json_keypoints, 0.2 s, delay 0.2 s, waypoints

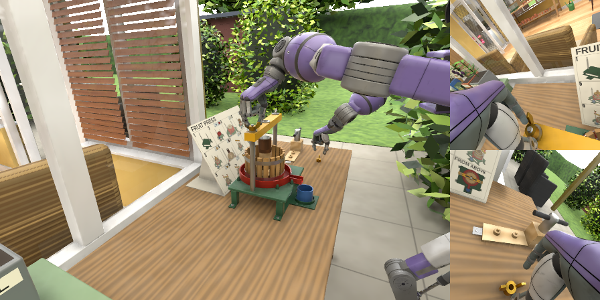R 376 -491 62, 0 0 -100, 66 -75 0, 27, tips 15 17 124, 15 76 126, 7 43 74, -10 40 66. L 637 -47 317, 0 0 -100, -87 -50 0, 14, tips 15 -25 124, 15 -65 125, 6 -44 74, -10 -40 66. Base. Camera 533 717 529, 23 -90 -37, -97 -24 -4
{"right": {"points": [376.1, -491.0, 181.7, 360.1, -473.2, 61.7, 391.5, -508.8, 61.7], "thumb": [15.1, 17.3, 124.4], "index": [15.1, 76.2, 125.8], "middle": [6.6, 43.3, 74.2], "ring": [-10.1, 40.1, 65.8]}, "left": {"points": [637.5, -47.0, 437.4, 622.6, -55.9, 317.4, 652.1, -39.0, 317.3], "thumb": [15.4, -25.4, 124.4], "index": [15.3, -65.1, 124.9], "middle": [6.5, -43.8, 74.4], "ring": [-9.9, -40.0, 65.7]}, "base": [0.0, 0.0, 0.000]}

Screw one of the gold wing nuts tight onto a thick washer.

{"right": {"points": [377.7, -491.7, 182.1, 361.6, -474.0, 62.2, 393.0, -509.5, 62.1], "thumb": [15.0, 17.4, 124.4], "index": [15.0, 76.0, 125.8], "middle": [6.6, 43.2, 74.2], "ring": [-10.0, 40.2, 65.1]}, "left": {"points": [637.7, -47.0, 429.4, 621.0, -53.9, 309.5, 653.6, -41.0, 309.3], "thumb": [15.4, -26.3, 124.1], "index": [14.8, -69.2, 125.3], "middle": [6.4, -43.9, 74.7], "ring": [-9.9, -40.0, 66.1]}, "base": [0.4, 0.1, 0.000]}
